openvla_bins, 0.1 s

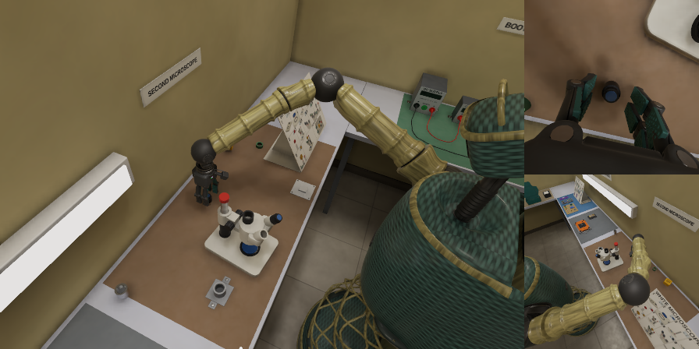R -216 79 1235, -7 68 73, -41 64 -65, 60. Base. Camera 1020, 7 -69 -72

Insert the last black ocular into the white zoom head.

128 130 131 128 128 128 136 128 128 128
